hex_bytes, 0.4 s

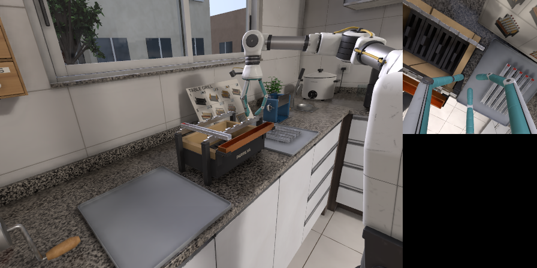R 201 253 895, -2 100 -2, 71 3 70, 35, tips 0 -25 199, 21 12 199, -20 12 199. Base. Camera 421, -2 35 94, 100 7 0

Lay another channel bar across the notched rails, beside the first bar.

7EEC28A627EA8027E4CC8800800800800800800800800800800800800
